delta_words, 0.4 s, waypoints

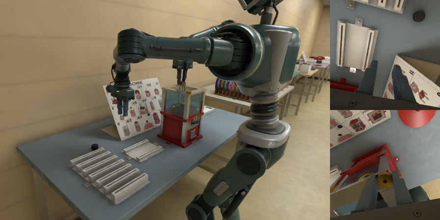R 107 242 1188, 1 100 0, 79 0 61, 26. L -175 354 937, 1 100 1, -78 0 63, 26. Base. Camera 1255, 2 33 94, 100 -6 0

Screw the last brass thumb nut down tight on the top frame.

R left 1 down 1 near 1 cw 55 close 26 L right 0
